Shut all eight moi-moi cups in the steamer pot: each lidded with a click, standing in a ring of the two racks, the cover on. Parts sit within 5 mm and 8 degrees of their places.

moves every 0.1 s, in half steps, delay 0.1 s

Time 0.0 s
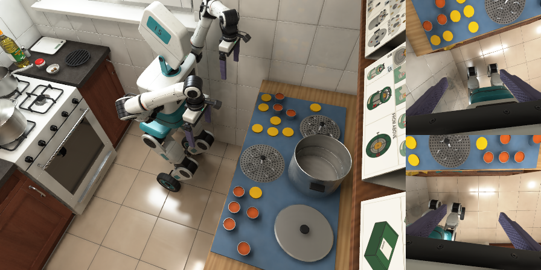C554 R475733422500600500453500412128e408698431 L511728512500600500453500412128e490688579

hold
R500496500 L500496500
R500486500e500486500 L500486500e500486500
R500472500e500470500 L500472500e500470502
R500460500e500460500 L500460500e500460500
R500450500e504456502 L500450500e500458496
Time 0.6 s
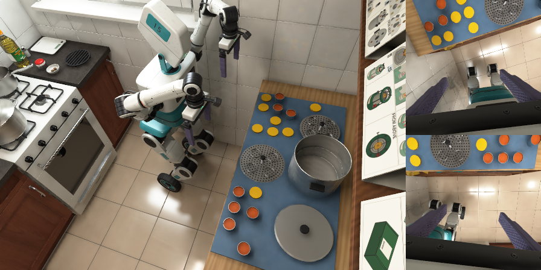C554 R475729422500600500453500412128e408695431 L511724512500600500453500412128e490685579

R500448500e504456504 L500448500e500458496
R500456500e502458502 L500454500e500458498
R500460500e500460500 L500460500e500460500
R500462500e500460500 L500462500e500460500
R500462500e500460500 L500462500e500460500
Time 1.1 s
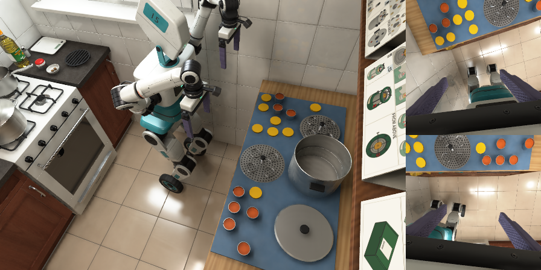C554 R475716422500600500453500412128e409683431 L511711512500600500453500412128e490673578

R500462500e498460498 L500462500e500460502
R500458500e500460500 L498460500e500458500
R500460500e500460500 L500460500e500458500
R500460500e500460500 L500460500e500460500
R500464500e498462498 L500464500e500460502
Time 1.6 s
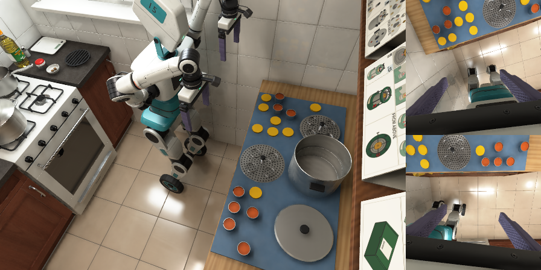C554 R475705422500600500453500412128e409672431 L511700512500600500453500412128e490662578

R500474500e494464495 L500474500e501460506
hold
L500498500
hold
hold
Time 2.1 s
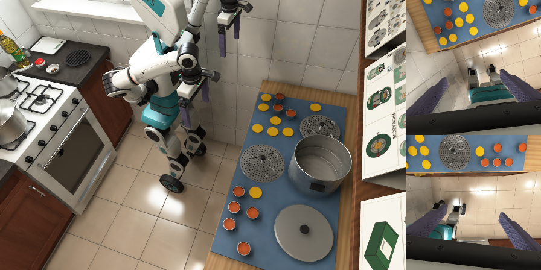C554 R475701422500600500453500412128e408665430 L511695512500600500453500412128e490655579

hold
hold
B501500497
B504500491
B508500483
B511500476
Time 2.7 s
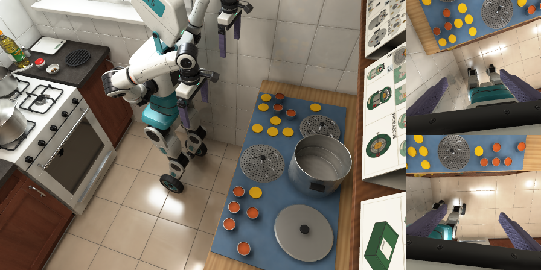C554 R474700421500600500451500413128e407665430 L511695510500600500451500413128e491655578

R500500498 B514500469
R498500498 L500500498 B517499462
B519499456
B522499450
B525499444
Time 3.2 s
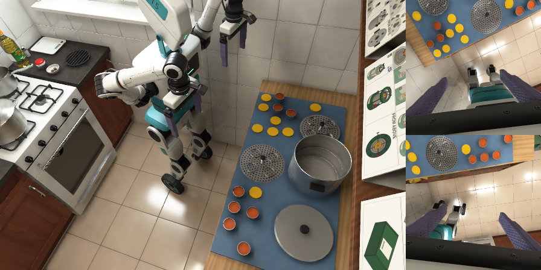C554 R466700411500600500441500419128e400665429 L514695495500600500441500419128e503655564

R500500500 B527498439
B529498434
B531498430
R498500500 B532498427
B533498424
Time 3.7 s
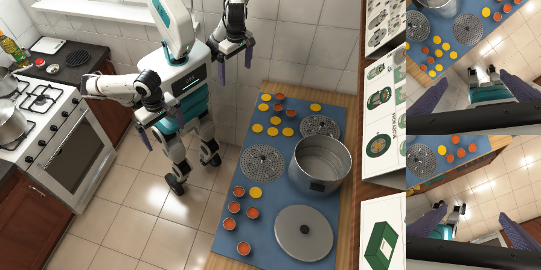C554 R447701395500600500424500435128e388665428 L514695465500600500424500435128e519655535

B535497421
B536497418
R498500498 L498500498 B536497417
B536497417
B537497417
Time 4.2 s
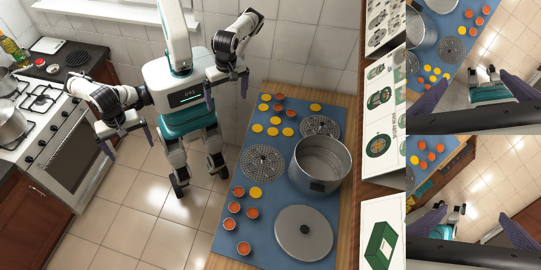C554 R415701381500600500407500464128e372665432 L502695425500600500407500464128e530655494

B537498418
B536498419
B534497421
B533497424
B532498427
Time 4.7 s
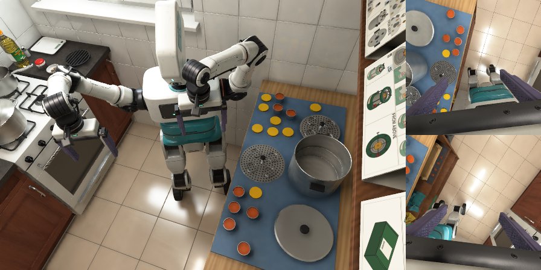C554 R387701379500600500400500492128e357665440 L482695397500600500400500492128e527655450

B531498431
B529499435
R500500500 B526499440
B524499445
B522499450
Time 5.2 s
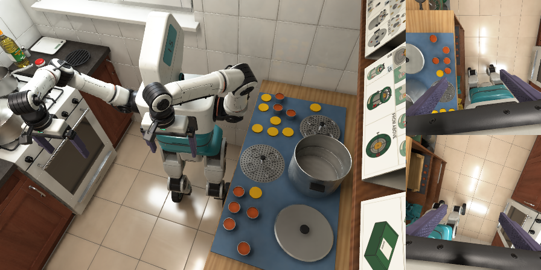C554 R361701383500600500402500518128e348665450 L457695376500600500402500518128e515655416

B519499456
B516499463
R502498500 B513500470
B510500477
L504500500 B507500484
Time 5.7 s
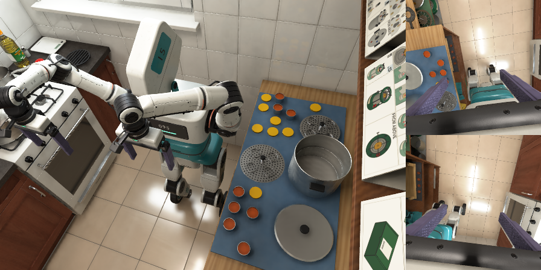C554 R346701389500600500406500533128e344665457 L439695367500600500406500533128e503655398

R502500500 B504500492
B501500499
R502500500 B500500505
B500500511
B500500518
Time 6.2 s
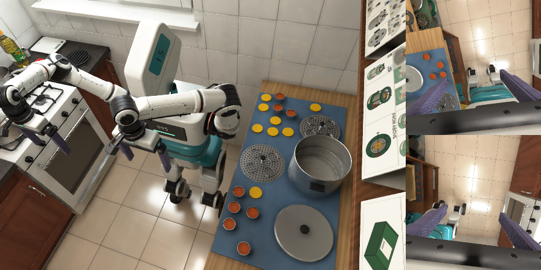C554 R344700389500600500406500535128e343665458 L437695366500600500406500535128e501655395

L500500498 B500500525
R500500498 B500500531
L502500500 B500500536
B500500542
R502500500 B501500548
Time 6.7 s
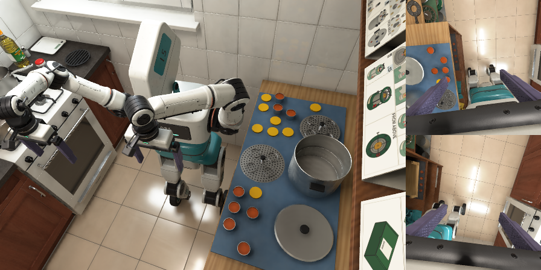C554 R351701379500600500403500526128e344665447 L447695365500600500403500526128e507655400

B501500553
L502500498 B500500557
B499500562
B500500566
B500500570
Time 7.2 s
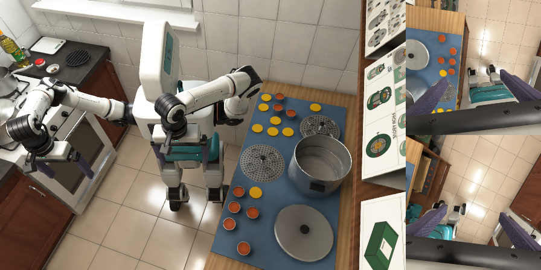C554 R372701358500600500400500502128e349665425 L468695367500600500400500503128e518655413

R500500498 B500500574
B500500577
R502500500 B500500579
B500500580
B500500582
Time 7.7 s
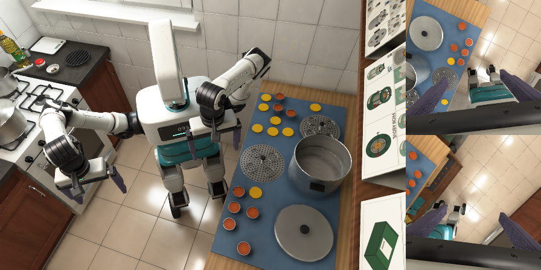C554 R405701340500600500404500474128e363665397 L494695376500600500404500474128e528655434

B500500584
B500500584
B500500584
L500500502 B500500583
B500500582
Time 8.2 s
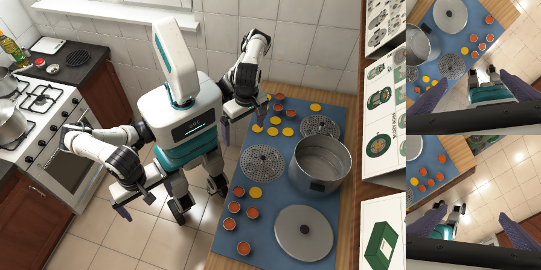C554 R444701331499600500417500444128e386665373 L518695394500600500417500445128e532655460

B500500581
B500500579
B500500577
B500500574
B500500570
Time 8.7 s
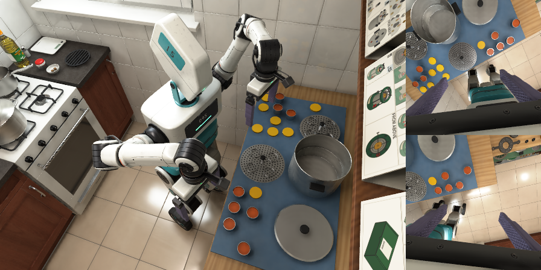C554 R479701335499600500435500424128e415665357 L533695415500600500435500424128e527655485

B500500566
B500500563
B500500559
B500500553
R498500500 L500500498 B500500548
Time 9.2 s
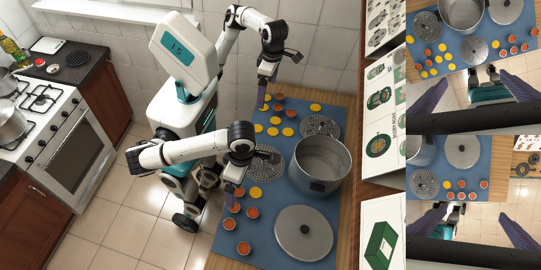C554 R511701347500600500458500409128e441665352 L542695438500600500458500409128e518655503

B500500542
B500500537
B500500531
B500500525
R498500498 B500500518
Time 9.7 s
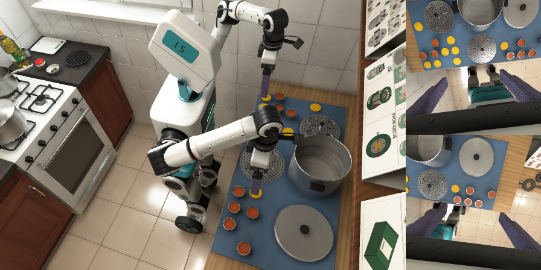C554 R525701356500600500471500404128e458665352 L544695451500600500470500404128e511655513

L498500498 B500500512
B500500506
hold
hold
hold
R497500494500502500500
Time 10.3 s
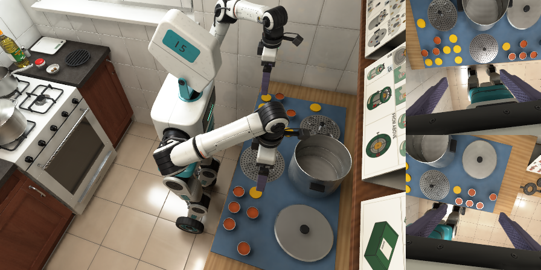C554 R529701359500600500474500403128e462665352 L543695454500600500474500403128e508655515

R490502483498504500500
R481506470498508498500
R472510457498512498500e463504485
R463514444496514498500e453506484
R456520436496516498500e446512477
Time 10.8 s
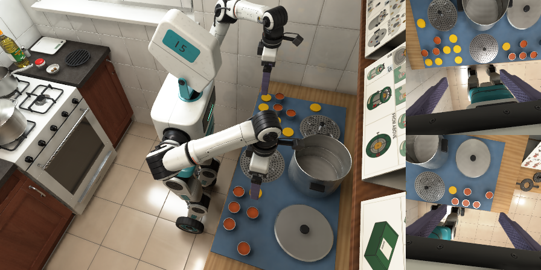C554 R524702351501600498467499405128e457666349 L544695454500600500474500403128e508655515

R446530431498518498500e438520472
R438542428500520498500e433528470
R434554432502518500500e431538467
R435568438504516500500e431548466
R438582450508512501500e433558464
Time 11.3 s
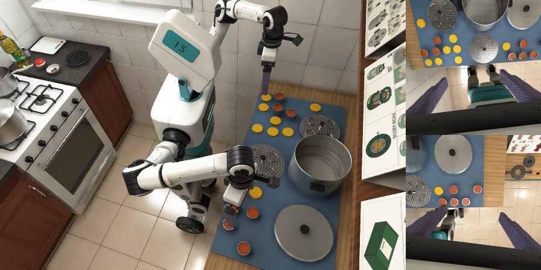C554 R510712334503600498453499412128e439673341 L543695454500600500474500403128e508655515

R443596465510508501500e439566462
R453606484512504503500e447574463
R468614503512498501500e461582464
R482618518512492501500e473590465
R499618528508490501500e491598463
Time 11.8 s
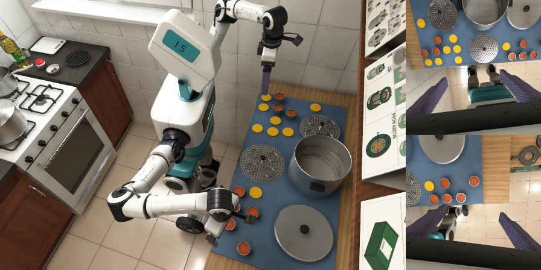C554 R496739327503600508448508415128e423693331 L543695454500600500474500403128e508655515

R519614530504492498500e511604463
R541604530496492496500e529600467
R557590533493492493500e543590472
R569574540489490489500
R574558549487486485500e562574484
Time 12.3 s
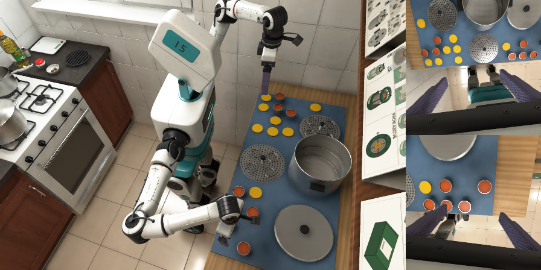C554 R504769335505599509456510411128e428719322 L543695454500600500474500403128e508655515

R577542557488486483500e567558490
R577526561488484483500e569538494
R571514561488484481500e566530500
R563506558488484481500e562524504
R553500553490486483500e556516505
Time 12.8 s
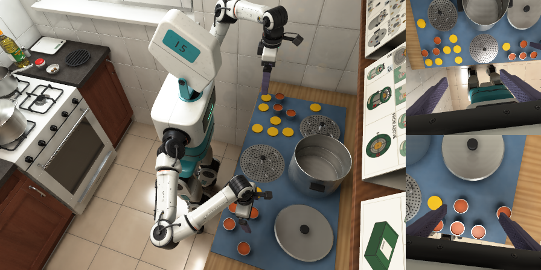C554 R526779352521598498471504404128e447735319 L544695454500600500474500403128e508655515

R544496546492488483500e544508506
R535496537495490487500e534504505
R524496528497492492500e522502502
R515496515499496494500
R505498507
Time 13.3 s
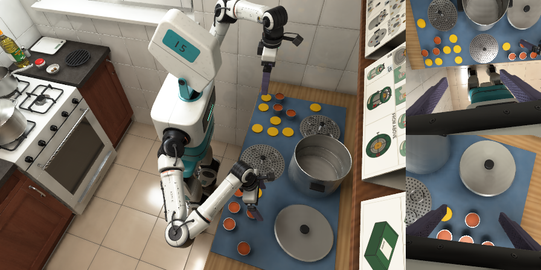C554 R536778362533594494481500402128e458738321 L544695454500600500474500403128e508655515

hold
hold
R508500481500502500500 L509528511498494496460e511508531
R516500459500506500500 L518558524497488492460e525516561
R525500444500508500500 L523580534497486488460e533528575
R528500436500510500500 L527590537497484486500e541538576
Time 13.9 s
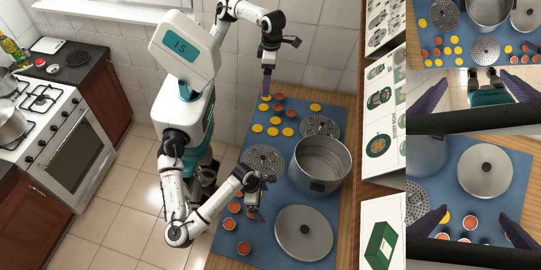C554 R537778359533594493480500402128e458737320 L545700456502600499477500403128e511657521

R523500442500508500500 L527592537497482484500e538540570
R518498457498506500500 L527592539499482484500e535540561
R508500479 L527594539499482484500
R503500494 L529594539499482486460e520536546
L527592539499482486479e523538538
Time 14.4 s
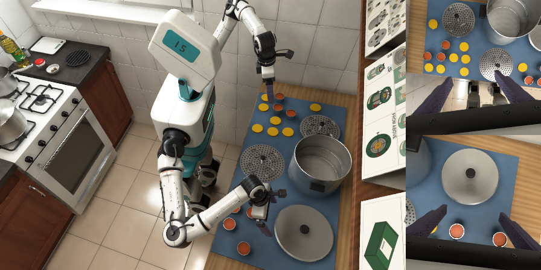C554 R543778346532594491473500404128e457737320 L553727467518598499495500400091e520667540

L527594539501482484500
R500500500 L527594539501482484500
L527592539501482486500
L529592539501482486500e527534511
L529594539503482484500e532534505
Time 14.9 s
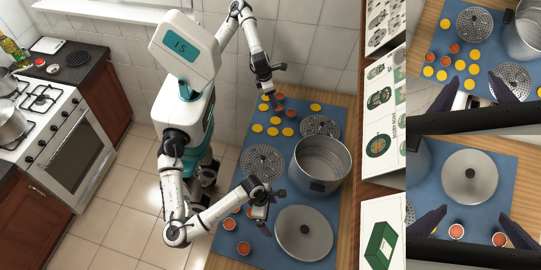C554 R543778345533594491473500404128e457737320 L560751476531595503511500401070e525675547

L527594539503482484500e538540500
L527592537503482484500e550562501
L527592537503482484500e552574501
L529594539505482484500e550582499
L529592539505482484500e546590498
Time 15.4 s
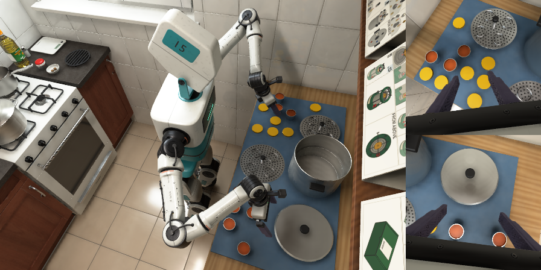C554 R543778345533594491473500404128e457737320 L568779488544589513530500404070e537690548

L527590537505482484500e540594498
L523576532505486486500e529578495
L518556524505490490500e519552492
L509530513503494494500e509524493
hold
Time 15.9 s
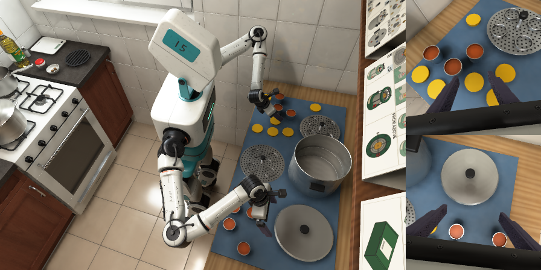C554 R543778346533594491473500404128e457737320 L574801497551582525543500410070e546711547

hold
hold
L502520500e504522502
L502540500500500502500e506544505
L502544500
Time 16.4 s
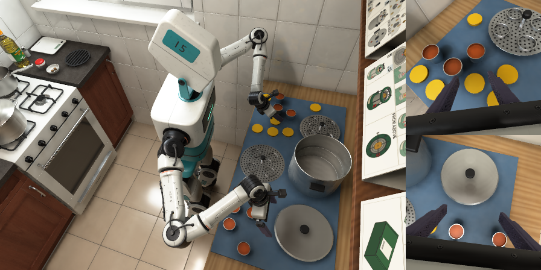C554 R543778345533594491473500404128e457737320 L575804497552582525544500410070e547714546

L502538500
L498526500
L498516500
L500508500
hold
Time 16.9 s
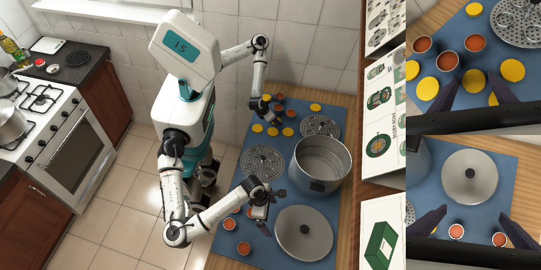C554 R543778345533594491473500404128e457737320 L575812497551582525544500410070e548720545

hold
L500500500500500500460
L500500500500500500460
L500500500500500500460
hold
L500500500500500500460
L500500500500500500490
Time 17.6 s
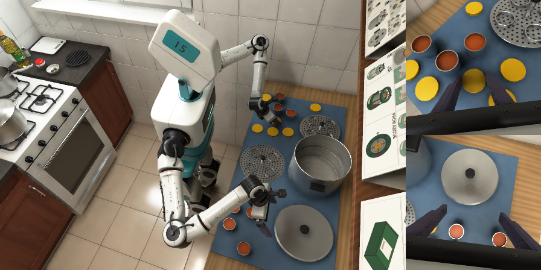C554 R543778345533594491473500404128e457737320 L575813497551582525544500410058e548721545

L500496500500500500490
L500482500500500500490
L497468494500502500500
L481468466500514502500
L466472435500528502500
L458474416500534502500
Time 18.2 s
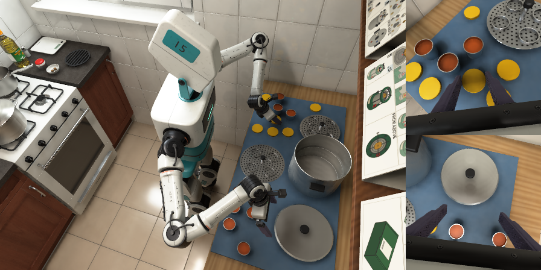C554 R543778346533594491473500404128e457737320 L573808494552583522540500408058e548718545

L454476411498536504500
L454476411497538506500
L452474411499538506500e513476445
L454474411500538504500e510476439
L452476411500538504500e508480440
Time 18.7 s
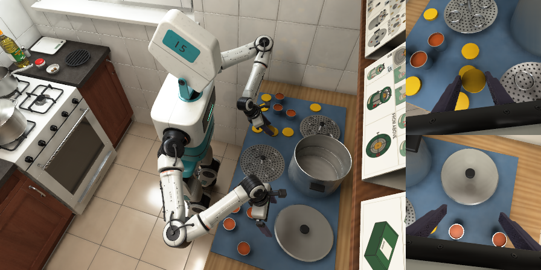C554 R543778346533594490473500404128e457737320 L561801471553584504507500400058e552713531

L452476411500538504500
L454474411500538504500
L454476411500538504500
L454478411500538504500
L454482411499538506500
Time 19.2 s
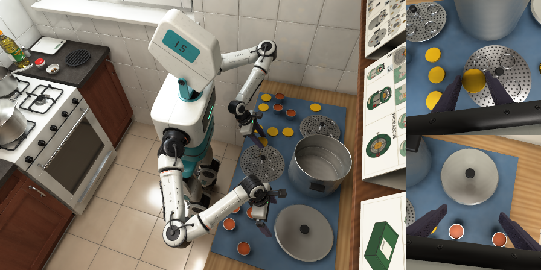C554 R543778345533594490473500404128e457737320 L548794446549586486471501404058e553708514

L454486411502538504500
L454494411502538504500
L452500411502538504500
L452506411500538504500
L454510411502538504500
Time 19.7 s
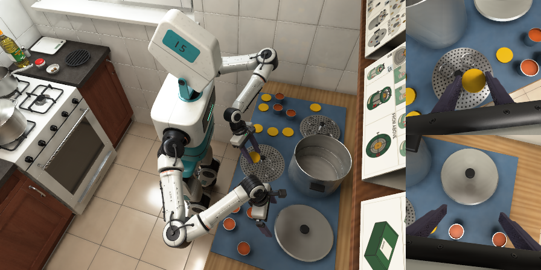C554 R543778345532594490473500404128e457737320 L535791422537588472439501421058e552708498

L454512411502538502500
L454514411502538502500
L452516413502536502500
L454516415502536502500
L461514426500532502500
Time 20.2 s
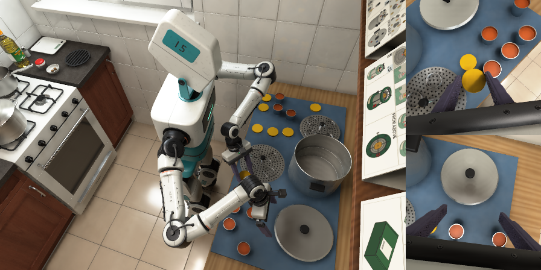C554 R543778345532594490473499404128e457737320 L521795398523590464415501447058e547712481

L471510443500524502500
L485504470500512502500
L497502492500504500500
hold
hold
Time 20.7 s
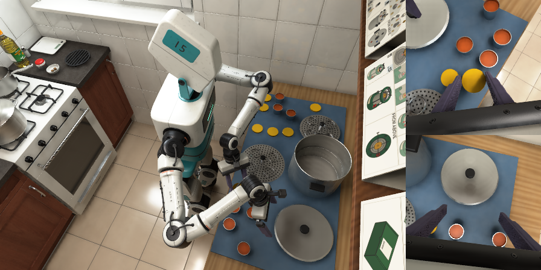C554 R543778345533594491473500404128e457737320 L515797385515591461407500464058e543715473

hold
hold
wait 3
L502516502
L502530502
L502528500
